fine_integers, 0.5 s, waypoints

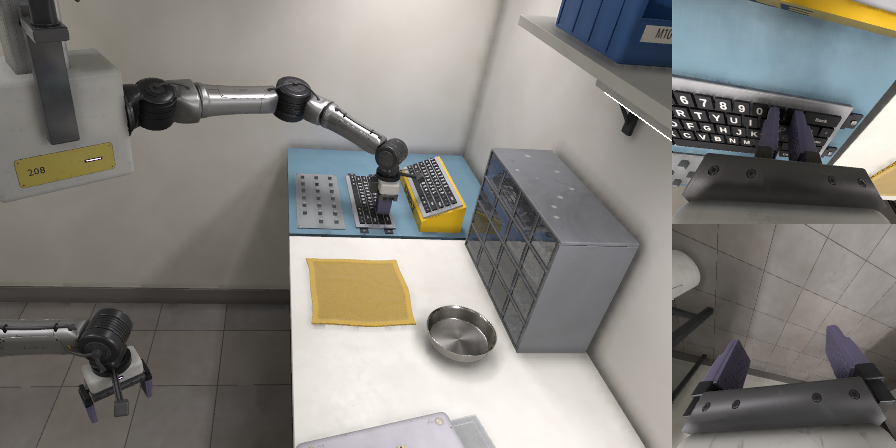R 561 -83 695, 0 0 -100, 0 -100 0, 94. L 383 754 777, 0 0 -100, 84 -54 0, 15. Camera 1301 -225 1591, -63 55 -55, 61 79 9
56077,-8350,69482,-31415,8,-1,9400,38251,75368,77670,-27540,-15101,9,1506

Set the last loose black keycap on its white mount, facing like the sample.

56074,-8350,69494,-31415,10,-3,9400,38314,75483,77560,-27542,-15092,0,0
